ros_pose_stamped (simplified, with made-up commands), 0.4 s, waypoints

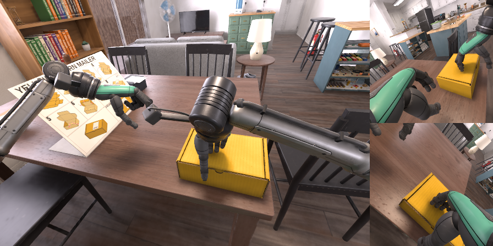R 482 88 854, -15 -2 -99, 98 15 -15, 80, tips 15 -1 124, 21 94 126, 4 94 125, -13 95 122, -27 94 107. L 539 288 915, -6 -41 -91, -73 64 -24, 33, tips 15 -23 125, 24 -71 125, 6 -71 125, -10 -40 66, -21 -39 59. Base. Head 18 22. Camera 208 29 1186, 75 29 -60, 30 -95 -8
right_pose: {position: {x: 0.4823, y: 0.0878, z: 0.8542}, orientation: {x: -0.650, y: -0.756, z: 0.056, w: 0.051}}
right_gripper: {position: 0.0800}
right_thumb: {thumb_x: 0.0150, thumb_y: -0.0011, thumb_z: 0.1244}
right_index: {index_x: 0.0214, index_y: 0.0939, index_z: 0.1256}
right_middle: {middle_x: 0.0042, middle_y: 0.0939, middle_z: 0.1252}
right_ring: {ring_x: -0.0126, ring_y: 0.0946, ring_z: 0.1218}
right_little: {little_x: -0.0271, little_y: 0.0944, little_z: 0.1072}
left_pose: {position: {x: 0.5388, y: 0.2876, z: 0.9151}, orientation: {x: 0.383, y: -0.899, z: 0.181, w: 0.110}}
left_gripper: {position: 0.0329}
left_thumb: {thumb_x: 0.0151, thumb_y: -0.0227, thumb_z: 0.1247}
left_index: {index_x: 0.0239, index_y: -0.0706, index_z: 0.1249}
left_middle: {middle_x: 0.0060, middle_y: -0.0706, middle_z: 0.1250}
left_ring: {ring_x: -0.0095, ring_y: -0.0404, ring_z: 0.0656}
left_little: {little_x: -0.0208, little_y: -0.0387, little_z: 0.0594}
base: {forward: 0.0000, left: 0.0000, turn_left: 0.000}
head: {pan: 0.313, tilt: 0.385}

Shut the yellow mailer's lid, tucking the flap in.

right_pose: {position: {x: 0.4826, y: 0.0879, z: 0.8516}, orientation: {x: -0.650, y: -0.756, z: 0.056, w: 0.052}}
right_gripper: {position: 0.0811}
right_thumb: {thumb_x: 0.0150, thumb_y: -0.0006, thumb_z: 0.1251}
right_index: {index_x: 0.0216, index_y: 0.0948, index_z: 0.1259}
right_middle: {middle_x: 0.0041, middle_y: 0.0954, middle_z: 0.1253}
right_ring: {ring_x: -0.0126, ring_y: 0.0952, ring_z: 0.1218}
right_little: {little_x: -0.0273, little_y: 0.0961, little_z: 0.1072}
left_pose: {position: {x: 0.5389, y: 0.2875, z: 0.9150}, orientation: {x: 0.383, y: -0.899, z: 0.181, w: 0.110}}
left_gripper: {position: 0.0325}
left_thumb: {thumb_x: 0.0149, thumb_y: -0.0226, thumb_z: 0.1241}
left_middle: {middle_x: 0.0061, middle_y: -0.0705, middle_z: 0.1250}
left_ring: {ring_x: -0.0095, ring_y: -0.0405, ring_z: 0.0656}
left_little: {little_x: -0.0206, little_y: -0.0386, little_z: 0.0594}
base: {forward: 0.0001, left: 0.0000, turn_left: 0.000}
